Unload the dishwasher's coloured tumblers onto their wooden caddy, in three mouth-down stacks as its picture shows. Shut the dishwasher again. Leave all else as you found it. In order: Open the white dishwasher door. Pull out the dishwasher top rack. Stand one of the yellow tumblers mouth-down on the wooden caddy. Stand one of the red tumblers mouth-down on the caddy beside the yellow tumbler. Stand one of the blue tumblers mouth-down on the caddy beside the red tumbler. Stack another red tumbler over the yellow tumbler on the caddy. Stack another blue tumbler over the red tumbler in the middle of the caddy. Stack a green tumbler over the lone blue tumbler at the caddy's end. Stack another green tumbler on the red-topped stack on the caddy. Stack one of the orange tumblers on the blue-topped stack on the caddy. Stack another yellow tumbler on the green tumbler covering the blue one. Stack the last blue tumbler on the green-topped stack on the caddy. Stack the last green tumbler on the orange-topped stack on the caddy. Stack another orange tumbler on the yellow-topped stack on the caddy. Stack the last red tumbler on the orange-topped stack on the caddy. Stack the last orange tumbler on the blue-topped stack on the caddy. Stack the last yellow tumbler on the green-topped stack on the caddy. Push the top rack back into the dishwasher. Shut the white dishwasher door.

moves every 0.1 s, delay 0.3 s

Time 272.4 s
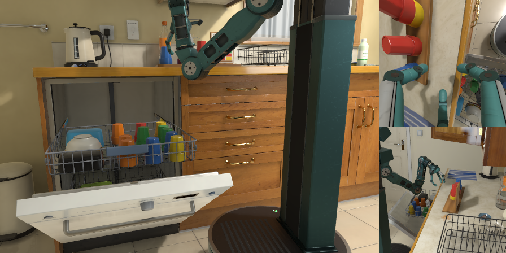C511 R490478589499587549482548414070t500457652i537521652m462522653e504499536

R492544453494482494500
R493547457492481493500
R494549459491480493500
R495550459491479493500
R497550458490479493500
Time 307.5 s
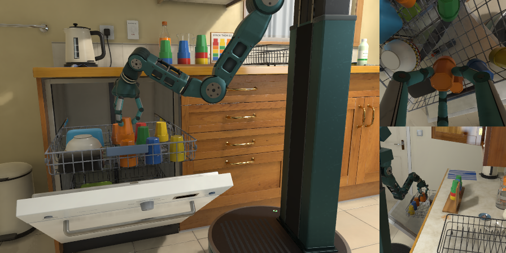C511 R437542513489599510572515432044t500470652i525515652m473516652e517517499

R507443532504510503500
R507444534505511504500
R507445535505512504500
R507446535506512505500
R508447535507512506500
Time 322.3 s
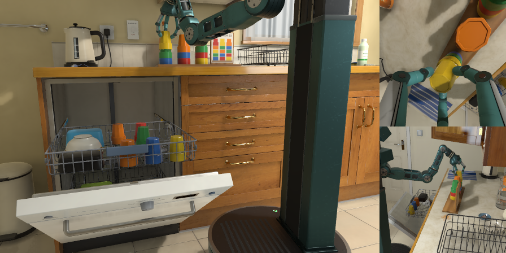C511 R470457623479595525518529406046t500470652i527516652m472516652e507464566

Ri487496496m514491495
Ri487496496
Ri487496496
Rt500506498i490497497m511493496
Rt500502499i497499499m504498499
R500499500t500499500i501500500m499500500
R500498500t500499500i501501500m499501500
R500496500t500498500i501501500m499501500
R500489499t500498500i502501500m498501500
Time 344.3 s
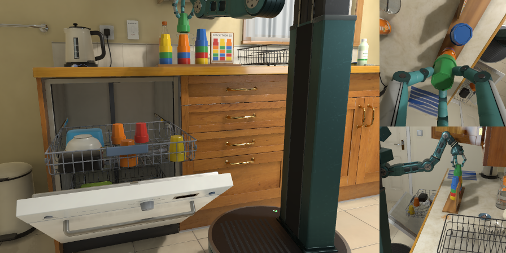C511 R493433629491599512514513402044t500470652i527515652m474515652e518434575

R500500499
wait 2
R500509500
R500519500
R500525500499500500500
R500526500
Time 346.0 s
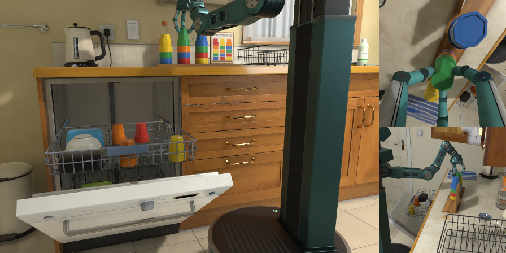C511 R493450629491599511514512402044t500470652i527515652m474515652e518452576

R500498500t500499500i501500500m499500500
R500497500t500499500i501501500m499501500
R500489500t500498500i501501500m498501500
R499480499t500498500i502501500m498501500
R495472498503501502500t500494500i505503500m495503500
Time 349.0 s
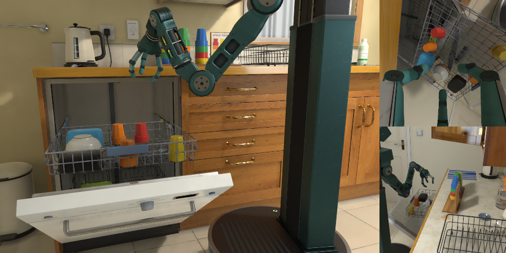C511 R451506536469593521525529408070t500457652i537522652m463522652e510513505

R492540452494495500500
R492541454494496500500
R493543458495496500500
R494544464496496500500
R497542477
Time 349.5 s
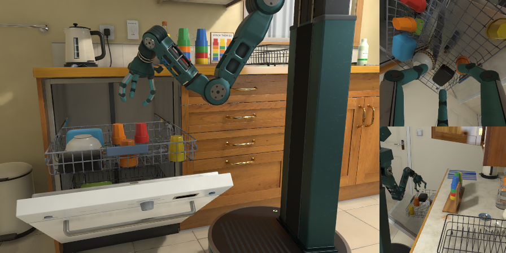C511 R446525512468594512531522408070t500457652i537522652m463522652e520519495

R499535488
R500520496
R500506499
hold
hold
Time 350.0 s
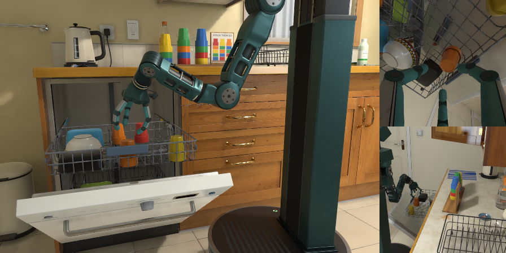C511 R443549494468595504536516408070t500457652i538522652m463522652e527522492

hold
hold
R500509501t500505500i496498500m504498500
R499518502
R500523502t500505500i496498500m504497500
R500522501t500505500i496497500m504497500
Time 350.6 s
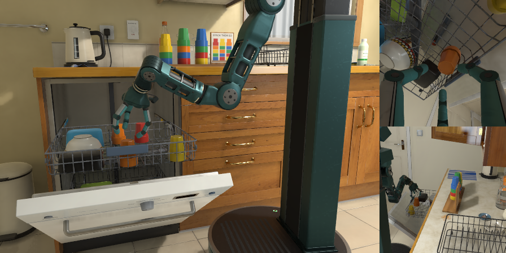C511 R443551494467594504536516408070t500457652i537522652m463521652e528522492

R500518500t500505500i496497500m504497500
R500513500t500505500i496497500m504497500
R500507500t500505500i496497500m504497500
Rt500505500i496497500m504497500
Rt500505500i496497500m504497500
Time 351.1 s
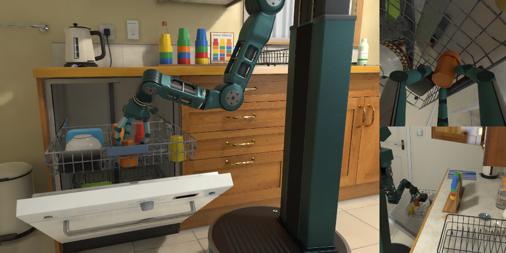C511 R443562494468595504536516408054t500466652i531518652m469518652e530523493

Rt500502499i497498499m504498499
Rt500506498i491495497m509495497
Rt500510496i486492494m514492494
Rt500511496m514492494
R500499500
R500492501
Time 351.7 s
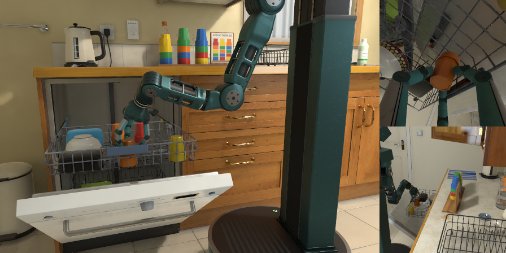C511 R443563494468595504536516408047t500469652i528516652m472516653e530523493

R500483502
R501472504
R501462504
R500451505
R499445507
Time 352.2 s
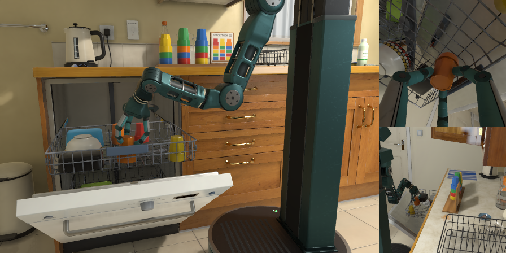C511 R443560495468595504536516408045t500470652i527516652m473516652e530523493

R498444517
R497445528501499501500
R497447537502499502500
R497449542502499502500
R496451543503500502500
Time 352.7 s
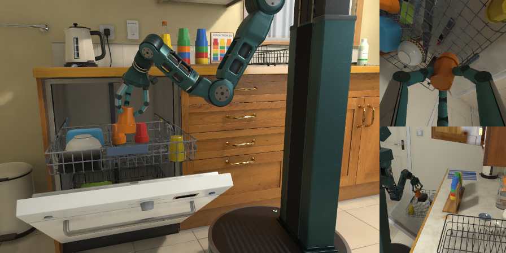C511 R443531501467594504536516408045t500470652i527516652m473516652e522519493

R496452544503500502500
R497453544504499503500
R497453545504499504500
R497452545505500504500
R498452545505500505500
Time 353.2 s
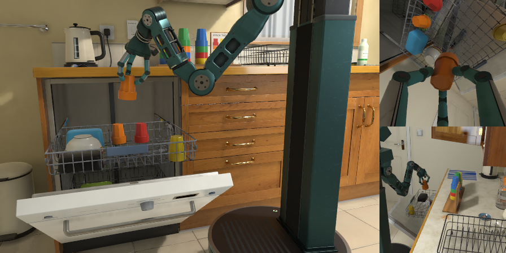C511 R441505523463593507537522410045t500470652i527516652m473515652e508511501

R499453544505499506500
R501454545505499506500
R504456547505499505500
R506459550504499505500
R509463553502499505500i489493496m512492495
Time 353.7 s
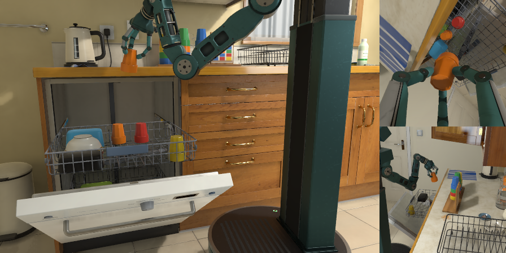C511 R441479547455588515536533413045t500470652i527516652m473515652e496498516

R512466554501499505500i489493496m512491495
R516466554500499505500i489493496m512491495
R520466553499499505500i489493496m512491495
R524465550498500505500i489493496m512491495
R527464547497500505500i489493496m512491495
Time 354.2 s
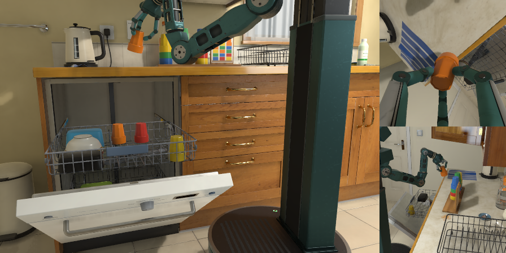C511 R446459574448584518535540415045t500470652i527516652m473515652e494483539

R530463544497500505500i489493496m512491495
R533462543496501505500i489493496m512491495
R534464542495502502500i489493496m512491495
R532467542494503499500i489492496m512491495
R525476540494504496500i489492496m512491495
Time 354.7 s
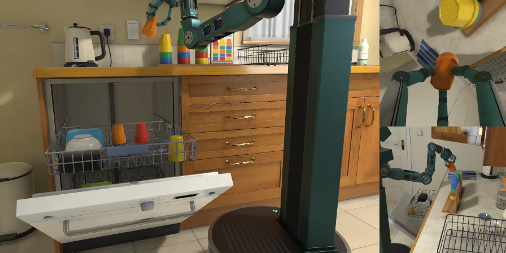C511 R460440600441580514532539413045t500470652i527516652m473515652e506467564

R517487537495505493500i489492496m512491495
R507505527497504493500i489492496m512491495
R500517517498503495500i489492496m512491495
R498516508i489492496m512491495
Ri489492496m512491495
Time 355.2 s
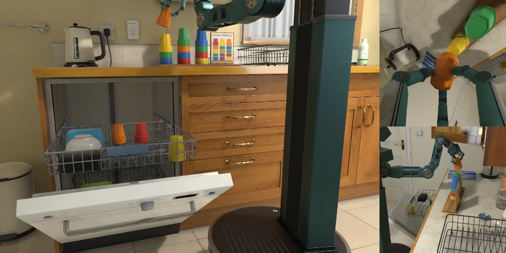C511 R473428619445583508529528408045t500470652i527516652m473515652e520447578

Ri489492496m512491495
Ri489492496m512491495
R500499499500500499500i489492496m512491495
R500499497501500495500i489492496m512490495
R500499496501500491500i489492496m512490495
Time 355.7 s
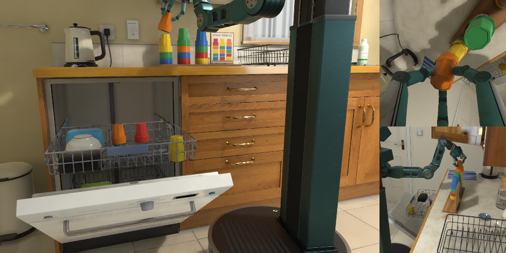C511 R474433623449586508527525407045t500470652i527516652m473515652e521448578

R497508496500500489500i489492496m512490495
R494519499499500489500i489492496m511490495
R491524501499500488500i489492496m511490495
R491524502499500488500i489492496m511490495
R492523500499500491500i489492496m511490495
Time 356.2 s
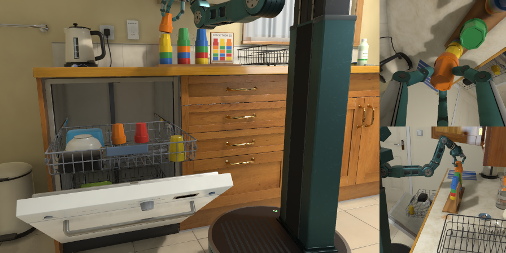C511 R473435622461592508531521407045t500470652i527516652m473515652e518445576

R495523500499500493500i489492496m511490495
R498519500t500511496i489492496m511490495
R500513500i489492496m511490495
R500507500i489492496m511490495
Ri489492496m511490495
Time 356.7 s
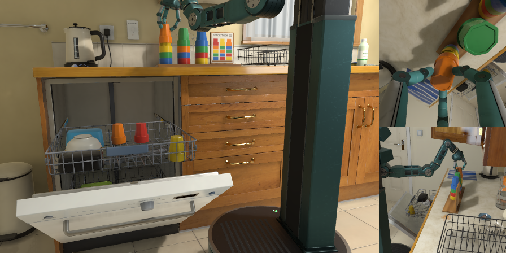C511 R470448623477597506534513407045t500470652i527515652m473515652e512448572

Ri489492496m511490495
Ri489492496m511490495
Rt500508497i492494497m509492496
R500499500t500503499i497498499m503497499
Rt500499500i501500500m499500500
R500498499t500499500i501501500m499501500
R500497499t500498500i502501500m499501500
R500489500499500502500t500498500i502501500m498501500
R501481500499500505500t500494500i505503500m495503500
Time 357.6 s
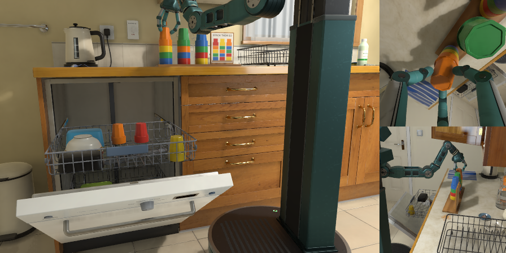C511 R470450623477597506534514407048t500469652i528516652m472516652e512450572

R505477496500500509500t500490500i508505500m492505500
R508480490501500512500
R504488482505500513500
R498498473509500513500t500498500
R487511462511501513500
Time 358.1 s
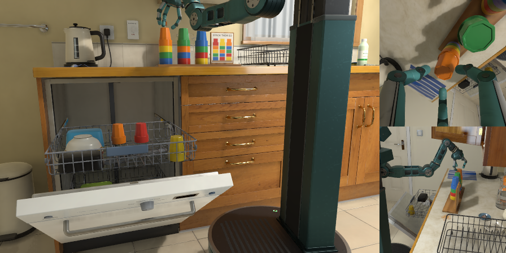C511 R471442621468594506532517407063t500460652i534520652m466520652e513447573

R480523454511502511500
R481533452509504508500
R486540453505505505500
R492544454502506503500
R496544455500507501500
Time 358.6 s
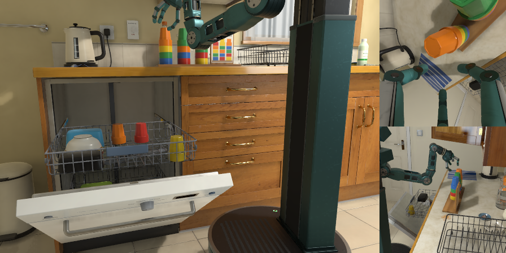C511 R467444607449584521525537411069t500457652i537522652m463521652e510467567

R498543454499507500500
R499543454498506499500
R500543454497506499500
R500544455497506500500
R499546457497506500500
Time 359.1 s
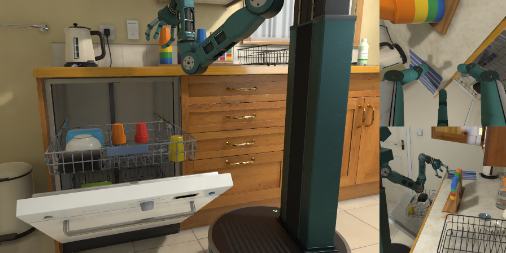C511 R462469580447579531511543410069t500457652i537522652m463521652e504493542

R498548461497507499500
R496552469497507499500
R493556479497506499500
R490559489496506499500
R487560496496506498500
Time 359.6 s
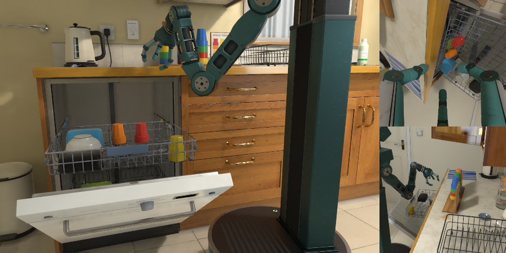C511 R461493558451581534500539408069t500457652i537522652m463521652e512512517

R485559504496506498500
R482557511495505499500
R480554521495504499500
R478548530495503498500
R477541537494503498500
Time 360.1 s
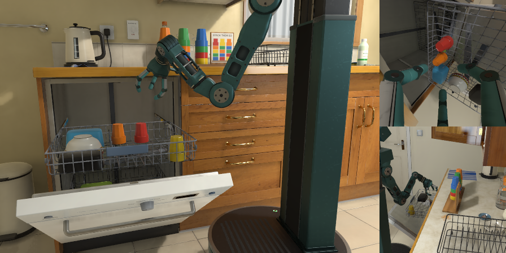C511 R455524555457584533491533406069t500457652i537522652m463521652e527522509

R478534540494502498500
R483527536
R489521528499500499500
R494511516
hold
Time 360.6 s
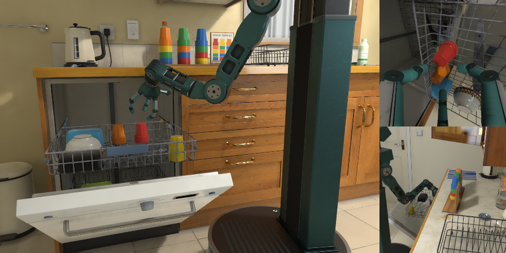C511 R444548572462589527487523404069t500457652i537522652m463521652e524520516

hold
hold
R500507501499500500500t500502500i498499500m502499500
R500515501t500504500i496498500m504498500
R500520501t500504500
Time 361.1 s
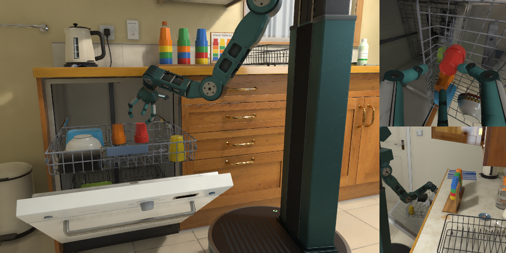C511 R442552578463589526487523404069t500457652i537522652m463521652e521517520

R501521500t500504500i496498500m504498500
R501518500t500504500i496498500m504498500
R500513500t500504500i496498500m504498500
R499507500t500504500i496498500m504498500
Rt500504500i496498500m504498500
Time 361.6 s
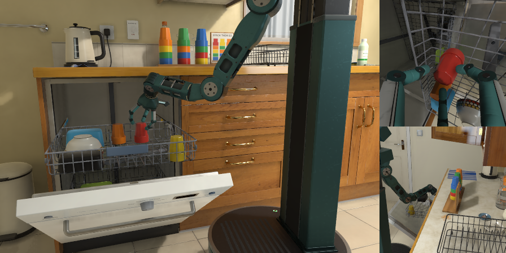C511 R442561578463589525487522403060t500462652i533519652m467519652e521518520

Rt500504500i496498500m504498500
Rt500504500i501500500m501499500
Rt500502499i497498499m504498499
Rt500506498i491495497m509495497
Rt500510497i485492495m515492495
R500499500t500510497m514492495
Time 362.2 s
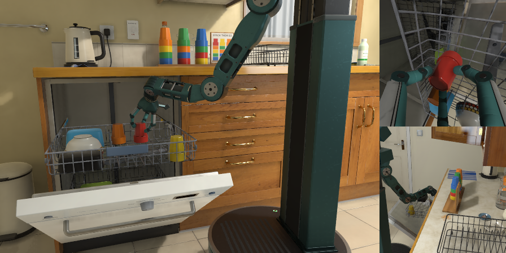C511 R442564578463589525487522403050t500467652i529517652m471517653e521518520

R500492500
R500484500
R500474500i491495497
R501468498i492496497
R505471488502500501500
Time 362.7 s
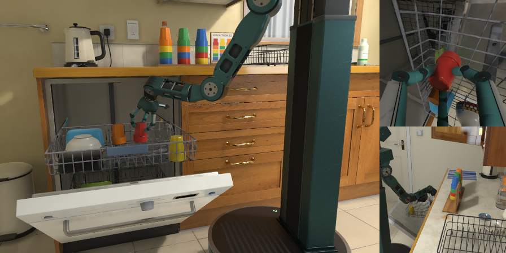C511 R442563578463589525487522403046t500468652i526515652m472516652e521518520

R508476477504500503500
R512474466504500503500m513491494
R514465460504499502500
R515457461503498501500t500510497m513491495
R513450466501497501500m513491495
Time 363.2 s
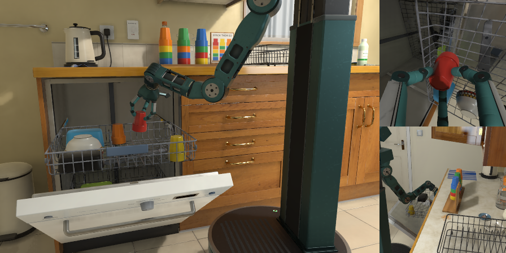C511 R443548573461588528487525404045t500469652i525514651m472516652e523519517

R510443474501495500500m513491495
R507439482501494500500m513491495
R505437489501494500500m513490495
R503436495501494501500m512490495
R502435500503493501500m512490495
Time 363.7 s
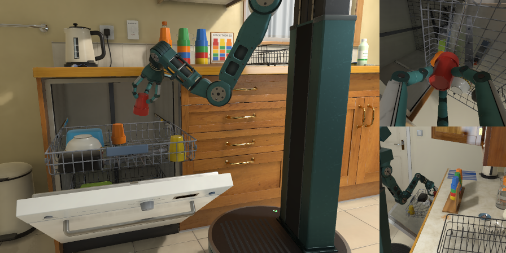C511 R450524555457585530490529405045t500469652i525514651m473516652e524521510

R502436503504493502500m512490495
R501438508505493503500m512490495
R501439514505493503500m512489495
R500446527505493503500m512489495
R499453539505493503500m512489495
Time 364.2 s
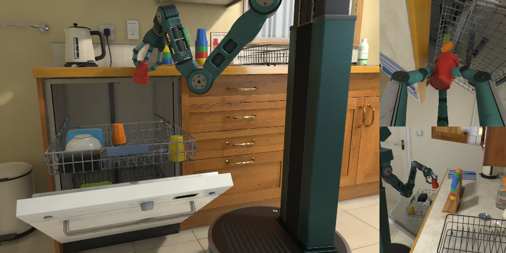C511 R452491552452583529501533406045t500469652i525514651m473516652e506509513

R500459548504493503500m512489495
R503461552502493504500i493496498m512489495
R507462552501493504500m512489495
R511460550500493504500m512489495
R515459547499493504500m512489494
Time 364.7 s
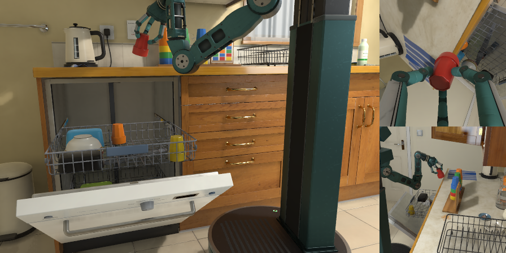C511 R452463568444578529511542410045t500469652i525514651m473516652e496491531

R519457545499493505500m512488494
R523455541498494505500m512488494
R526455538496495504500m512489495
R528458537495496501500m511488495
R527464539494498498500i493497498m512488495
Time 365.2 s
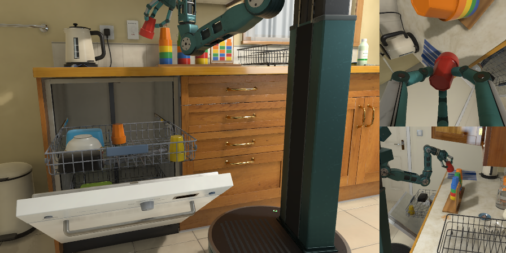C511 R458442594436574521520542412045t500469652i525514651m473516652e505472560

R522474540495499497500m512488495
R516487539496500497500t499510496m512488494
R508504530498500497500m512488494
R502515518i494497498m512488494
R499514508m511488495
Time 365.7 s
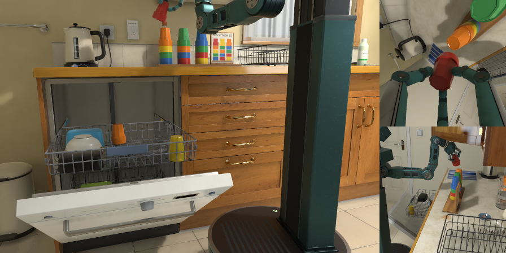C511 R471423612435575511525535410045t500469652i525515652m473516652e522448578

Rm511488495
Rm511488495
Rm511488495
R500500499500500499500i494497498m511488495
R501500498500500497500i494497498m511488495
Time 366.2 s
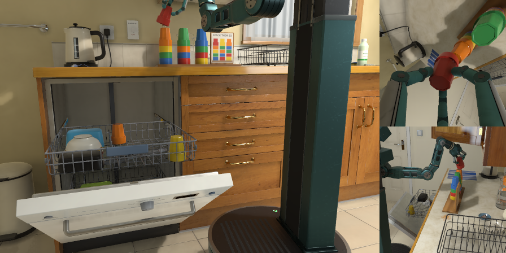C511 R474426623437577508527531409045t500469651i525515652m473516652e526448580

R502499497500500494500i494497498m511488494
R503498496500500492500i494497498m511488494
R502498496500500492500i494497498m511488494
R500504498500501493500t499511497m511487495
R497511499500501493500m511487495
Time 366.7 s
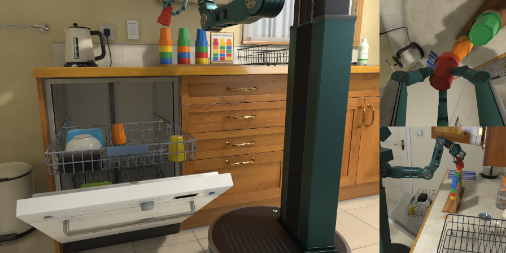C511 R475426623441580508528530409045t500469651i525515652m473516652e525446580

R495516500499500493500i495498498m511487495
R494516501499500493500t499511496i495498498m511487494
R494515501499500493500t499511496i495498498m511487494
R494513500500500493500i495498498m511487494
R495512500499500492500t499510496i494498498m510487495
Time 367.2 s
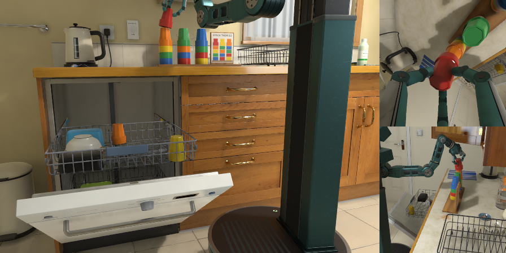C511 R475429622452587508531525408045t500469652i525515652m473516652e521444578

R494512500499500492500m510487495
R495513501499500493500i495498499m510487495
R495514501500500493500i495498499m511487495
R497513500500500495500i495498499m511487495
R498510500500500496500i494498499m511487495
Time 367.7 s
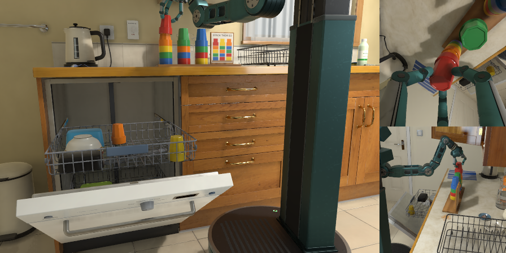C511 R472437622465593506534519408045t500469651i525515651m473516652e516444575

R499506500m511487495
Rm511487495
Ri494498498m511487495
Ri494498498m511487495
Rt500508497i496498498m509491496
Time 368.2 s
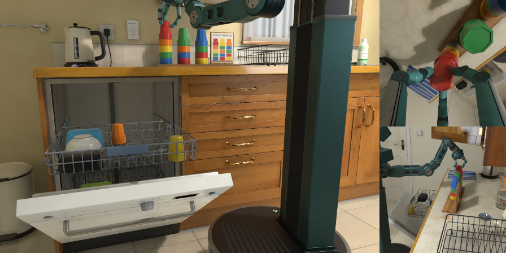C511 R471443622473596505536515408045t500469651i526515652m473516652e513445573

Rt500503499i499499500m503496499
R500499500t500499500i501500500m499500500
R500498500t500499500i501501500m499501500
R501497500499500501500t500498500i502501500m499501500
R503491500498500504500t500498500i502501500m498501500
R505483501497500508500t500494500i506504500m495503500
R510479500498500512500t500491500i510506500m493504500
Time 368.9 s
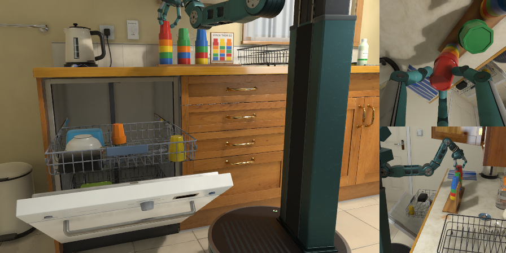C511 R471443622473596505536515408048t500467652i526515652m471517652e513445573

R512480496498499514500m494504500
R505487484502497515500t500495500
R494497470506495513500t500498501
R481511458510495510500
R473523453511495507500
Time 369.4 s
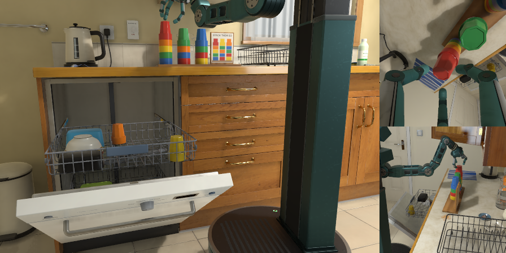C511 R474435622458591502534518408065t500459652i535520652m465520652e519444577

R473535452510495504500
R478542454508497501500
R483545456506498499500
R485546455505498498500
R487546455505499497500
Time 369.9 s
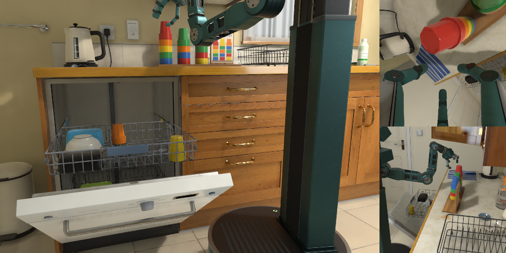C511 R464442602443581512537539415069t500457653i537522652m463521652e512466569

R488546455504499497500
R488546455504499497500
R488546456504499496500
R489546457504500496500
R488548458504500496500
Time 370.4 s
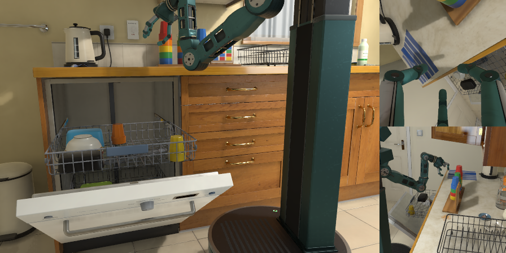C511 R456466578445581519540546421069t500457653i537522652m463521652e505492546

R487551462504500496500
R485553467504500495500
R482557476504500495500
R480559485504501495500
R478560492503501496500
